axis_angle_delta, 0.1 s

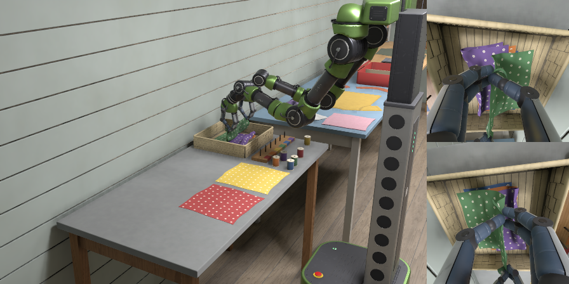R 686 -111 127, 7 0 -100, -100 1 -7, 0, tips 0 3 142, 12 15 145, -12 15 145. L 691 76 116, 7 -1 -100, 100 -1 7, 0, tips 0 -7 139, 12 -15 145, -12 -17 148. Base. Camera -417 2120 897, 47 -81 -35, -86 -50 -1

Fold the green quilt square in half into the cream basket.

right position: -1.3 0.0 -1.2; rotation: -0.29 0.96 0.00 0.8; thumb: 0.0 0.9 -0.5; index: 0.0 -0.9 -0.3; middle: 0.0 -0.8 -0.3
left position: -1.3 0.1 -1.3; rotation: 0.39 0.81 -0.43 1.2; thumb: 0.0 -1.6 -1.2; index: 0.0 2.1 -1.0; middle: 0.0 1.0 -0.3
base: 0.0 0.0 0.0
